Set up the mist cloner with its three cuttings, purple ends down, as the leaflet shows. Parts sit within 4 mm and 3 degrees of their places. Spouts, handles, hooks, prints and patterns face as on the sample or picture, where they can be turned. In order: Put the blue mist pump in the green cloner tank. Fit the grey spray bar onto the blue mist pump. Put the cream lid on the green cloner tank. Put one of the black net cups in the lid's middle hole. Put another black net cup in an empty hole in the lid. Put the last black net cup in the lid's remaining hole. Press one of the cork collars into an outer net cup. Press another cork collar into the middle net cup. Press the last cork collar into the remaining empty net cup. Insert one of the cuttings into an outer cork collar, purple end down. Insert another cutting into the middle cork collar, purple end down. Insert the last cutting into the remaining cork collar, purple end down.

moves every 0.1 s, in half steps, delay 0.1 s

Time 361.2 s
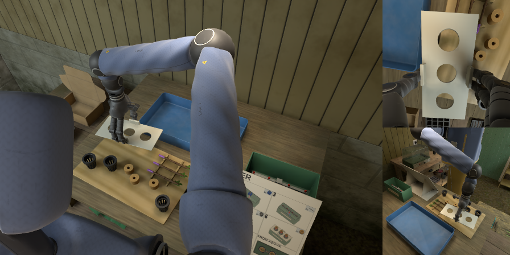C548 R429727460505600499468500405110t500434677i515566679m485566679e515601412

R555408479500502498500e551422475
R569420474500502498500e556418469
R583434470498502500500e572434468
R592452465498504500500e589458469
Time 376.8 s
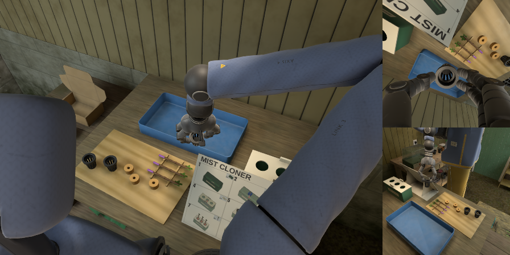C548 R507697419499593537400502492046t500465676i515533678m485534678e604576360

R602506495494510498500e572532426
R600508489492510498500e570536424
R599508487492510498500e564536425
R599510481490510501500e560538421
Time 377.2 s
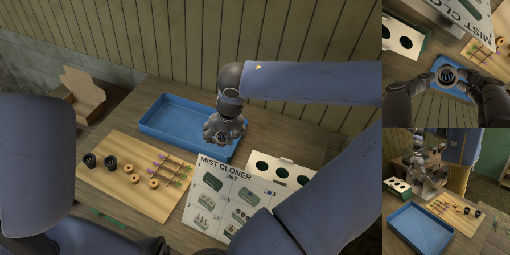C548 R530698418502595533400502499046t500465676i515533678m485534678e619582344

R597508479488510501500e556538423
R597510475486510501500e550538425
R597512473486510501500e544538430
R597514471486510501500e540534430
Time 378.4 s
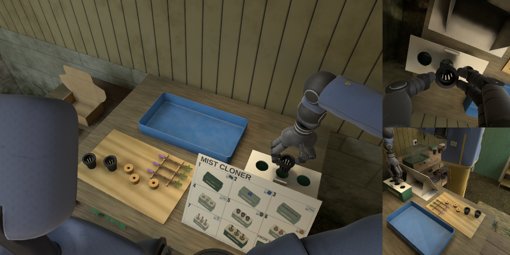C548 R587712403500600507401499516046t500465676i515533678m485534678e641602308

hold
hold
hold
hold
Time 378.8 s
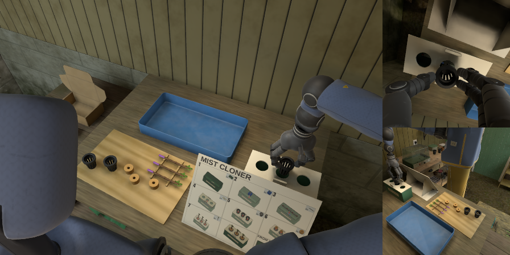C548 R587715403501600507401500517046t500465676i515533678m485534678e641604308

hold
R496496500
hold
hold
hold
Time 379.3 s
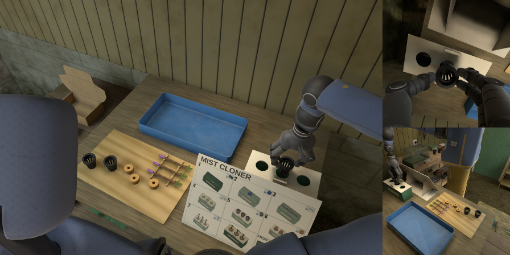C548 R587715404501600507401500517046t500465676i515533678m485534678e641603309

R496510498
R496522498498500500500
R496532498
R496536498
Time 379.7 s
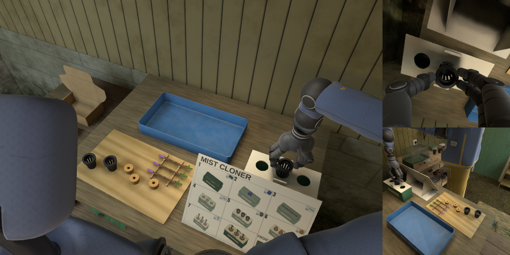C548 R586719404501600506401500516046t500465676i515533678m485534678e641604310

R496534498
R498528498e500512506
R498522496e502508500
R498516496t500508498i500494498m500494498
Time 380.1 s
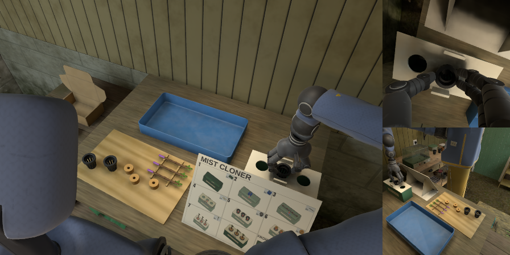C548 R586727404501600506401500516046t500465676i515533678m485534678e641607312

Rt500503500i500498500m500498500
Rt500499500i500501500m500501500
Rt500498500i500502500m500502500
Rt500497500i500503500m500503500
Rt500496500i500504500m500504500
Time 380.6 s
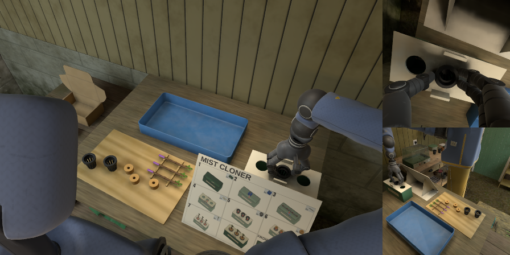C548 R586728403501600506401500516051t500462677i515536678m485537678e641608312

Rt500493500i500508500m500507500
Rm500505500
hold
Ri500502500
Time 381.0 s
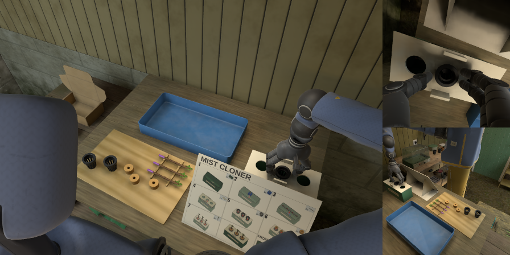C548 R586728403501600506401500516065t500456677i515543678m485543678e641608312

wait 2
R496478498
R492458502t500497500i500503500m500503500
R473448513504496500500
R447448527506492500500t500498500e487472525
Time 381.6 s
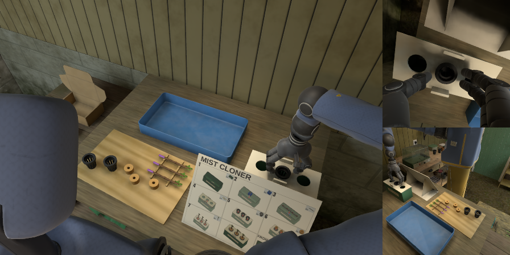C548 R586724404501600506401500516066t500455677i515543678m485543678e641606312

R424460542510488497500i500501500e476468549
R408474551514484495500e473474561
R405482553514484497500e469480566
R405482553514484497500e469482566
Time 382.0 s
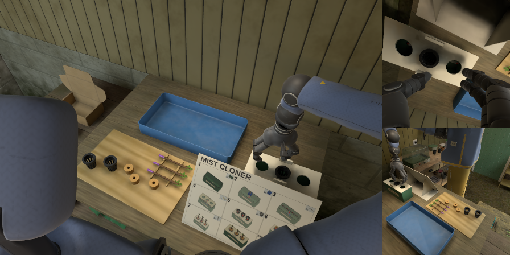C548 R571716413502599514400501508070t500453677i515545678m485545678e636599322

R404484551516484497500e463482568
R404482551516484497500e459480568
R402482551516484497500e455482568
R402484551514484495500e452486573
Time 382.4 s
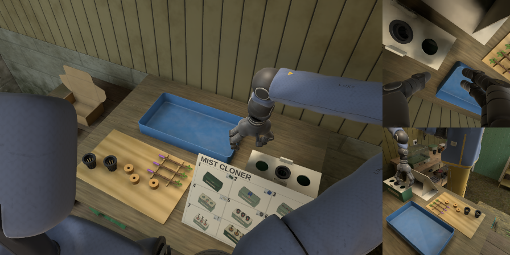C548 R548713427502597525400504494070t500453677i515545678m485545678e623592343

R400484549514484495500e448488573
R400486547514484497500e443488569
R400486543512484497500e441490567
R398486539510484497500e437492567
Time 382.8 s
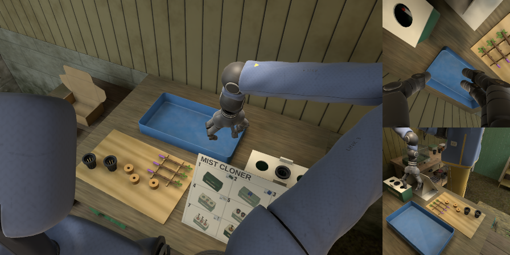C548 R529710437502594534402508484070t500453677i515545678m485545678e613588357

R396490533510484497500e435494565
R393494527508484500500e435496561
R391496518504484500500e435500559
R390502510500484500500e433504557
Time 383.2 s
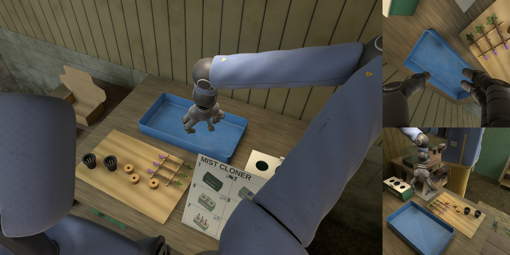C548 R507709446500592539404511473070t500453677i515545678m485545678e597585372

R390512500498482500500e431508556
R389516492496482500500e429510554
R393522485494484498500e427514554
R395526483494484498500e423518552
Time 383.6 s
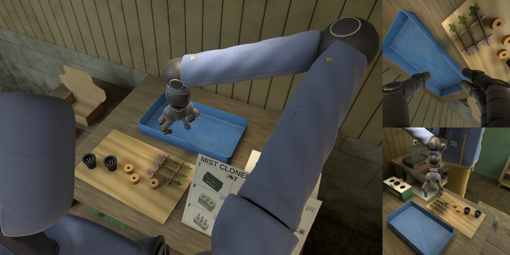C548 R483711447496593538409511461070t500453677i515545678m485545678e580585386

R395528481494484498500e418522550
R395530477494484498500e420524546
R397534475492484498500e418526544
R398534473492482498500e418528540
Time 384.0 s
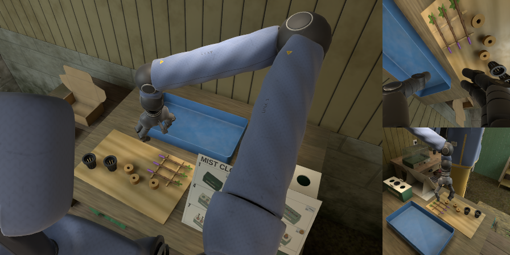C548 R457719442493595531415511449070t500453677i515545678m485545678e556589400

R397534473492482498500e418532538
R396536471492484498500e416534534
R398534473492484498500e415532530
R400534473492484498500e417534526
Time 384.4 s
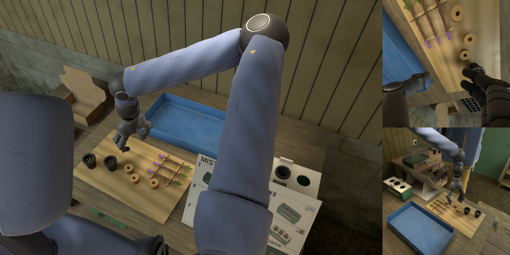C548 R435727437491597524422508437070t500453677i515545678m485545678e535595408

R405532475492484500500e421536522
R411530477492486500500e429534518
R433522481494490500500
R457514488498494500500
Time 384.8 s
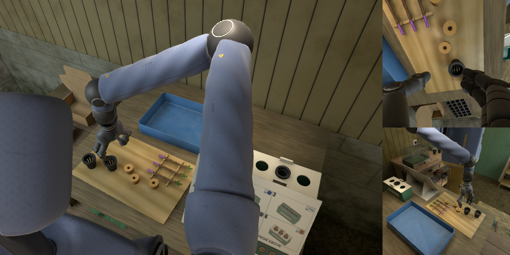C548 R415735432490598516430504429070t500453677i515545678m485545678e519601412

R480506493500496502500
R492500496
hold
R498498498500500500500
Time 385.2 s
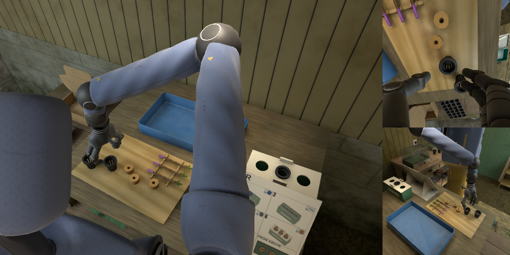C548 R411736431489598516432504427070t500453677i515545678m485545678e517603412

hold
hold
hold
hold
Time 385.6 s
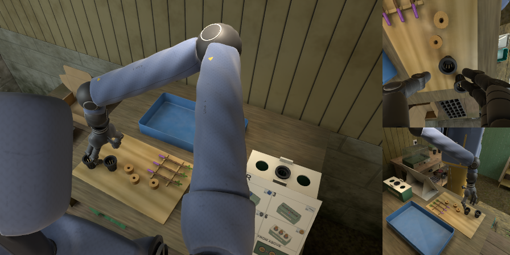C548 R411736431489598516432504427070t500453677i515545678m485545678e517603412

R500498496
R500500496
hold
hold
hold
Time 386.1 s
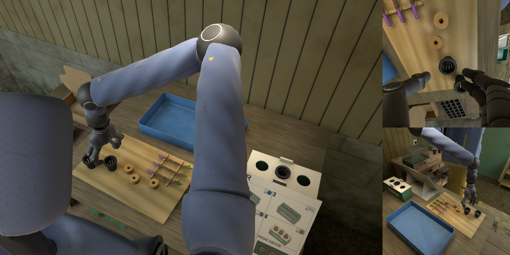C548 R411737431489598516432504427070t500453677i515545678m485545678e517603412

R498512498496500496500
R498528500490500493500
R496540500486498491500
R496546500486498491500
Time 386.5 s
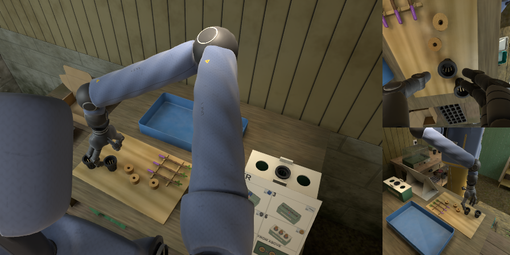C548 R411742431493599509432502427070t500453677i515545678m485545678e513607413

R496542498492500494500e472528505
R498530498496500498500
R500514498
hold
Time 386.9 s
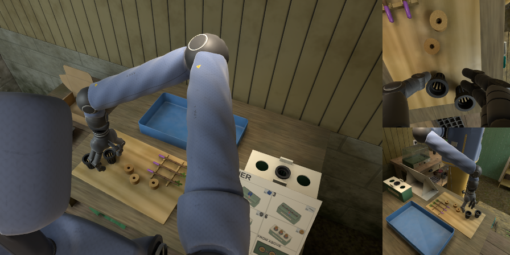C548 R411749431495600504433499426070t500453677i515545678m485545678e510611414

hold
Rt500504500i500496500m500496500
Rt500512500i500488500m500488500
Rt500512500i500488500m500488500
